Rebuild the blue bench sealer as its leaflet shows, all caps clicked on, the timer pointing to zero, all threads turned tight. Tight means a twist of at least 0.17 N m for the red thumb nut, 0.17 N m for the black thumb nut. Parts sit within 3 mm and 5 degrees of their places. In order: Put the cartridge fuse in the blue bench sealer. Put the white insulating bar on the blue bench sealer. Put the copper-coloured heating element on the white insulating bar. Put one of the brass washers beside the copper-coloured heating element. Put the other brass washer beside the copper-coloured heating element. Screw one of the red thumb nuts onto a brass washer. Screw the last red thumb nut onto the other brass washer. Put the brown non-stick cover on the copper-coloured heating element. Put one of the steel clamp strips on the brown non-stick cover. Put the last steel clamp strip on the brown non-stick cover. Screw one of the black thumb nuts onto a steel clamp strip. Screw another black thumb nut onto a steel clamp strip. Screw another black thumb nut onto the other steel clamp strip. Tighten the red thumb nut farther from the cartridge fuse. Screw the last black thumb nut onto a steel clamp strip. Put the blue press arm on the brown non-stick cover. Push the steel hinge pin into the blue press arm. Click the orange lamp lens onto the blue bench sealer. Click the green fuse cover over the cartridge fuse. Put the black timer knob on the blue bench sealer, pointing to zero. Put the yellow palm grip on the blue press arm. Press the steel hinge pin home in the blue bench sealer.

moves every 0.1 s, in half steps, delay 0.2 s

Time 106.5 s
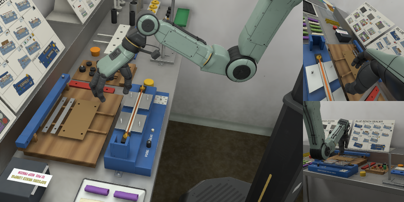C541 R475681470500600499409500459064t520516649i530597650m508600650r487548580e581656481

R465504599500484500500t500509500i500495500m500489500
R465508599502480500500t500502500i500495500m500495500
R467510598502480500500t500503500i500496500m500495500
R467516598500482500500t500500499i500498500m500499500
R467520596500482502500t500506499i500497499m500496499r500500498
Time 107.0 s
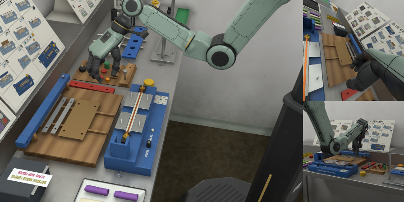C541 R466682498500600500416500445040t520526649i530585650m508586650r487548580e568651491

R468524592502482502500t500502500i500499500m500499500r499500500
R472528586502482500500i500498500m500498500r499500500
R476534573502484500500t500498500i500501500m500501500r500500501
R481540559500486502500t499500500
R485544546500488502500
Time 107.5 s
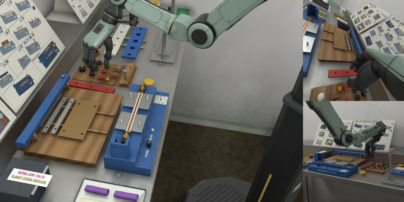C541 R458689524501600499427500431034t520529649i530582650m508583650r486548579e553641507

R489542529502490500500t500501500
R496534515502494500500
R498518504502498502500m500499500
hold
hold
